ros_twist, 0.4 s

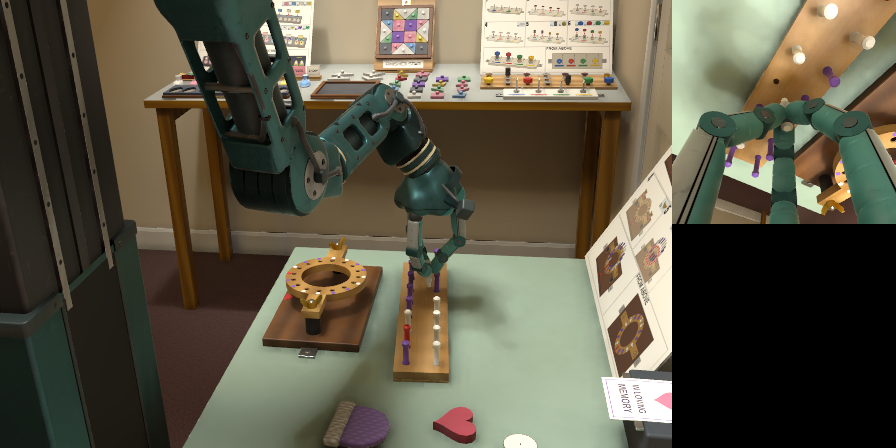R 252 380 81, 0 0 -100, -99 -11 0, 1, tips 0 -7 151, 9 5 152, -8 5 152. Base. Camera 336 -643 595, -19 90 -40, 98 19 -5

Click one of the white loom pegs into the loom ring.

twist: {linear: {x: -0.227, y: 0.018, z: 0.059}, angular: {x: 0.00, y: 0.01, z: 0.52}}
gripper: {position: 0.016}
thumb: {thumb_x: 0.000, thumb_y: 0.000, thumb_z: 0.000}
index: {index_x: 0.000, index_y: 0.000, index_z: 0.000}
middle: {middle_x: 0.000, middle_y: 0.000, middle_z: 0.000}
cmd_vel: {linear: {x: 0.000, y: 0.000}, angular: {z: 0.000}}
